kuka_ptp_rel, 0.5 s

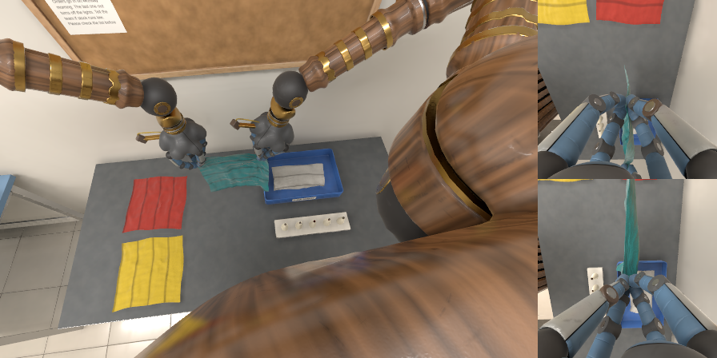R joints 60 100 -122 138 68 -47 149, 469 -202 1190, 10 23 -97, 40 -90 -18, 1, tips 0 -7 182, 11 3 180, 3 13 183, -8 2 183. L joints 16 109 -127 114 96 -47 -67, 551 -1 1187, -1 -3 -100, 92 40 -2, 0, tips 0 9 182, 13 -3 180, 1 -10 182, -11 1 181. Torso joints 638. Base. Head -28 64. Camera 93 -31 1861, 38 -20 -90, -46 -89 0

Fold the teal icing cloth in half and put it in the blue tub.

R: PTP_REL {A1 0.14, A2 -0.05, A3 -0.19, A4 -0.09, A5 -0.11, A6 0.11, A7 -0.19}
R: GRIP(0.0)
L: PTP_REL {A1 0.19, A2 -1.27, A3 1.67, A4 -0.15, A5 -1.49, A6 -3.26, A7 1.00}
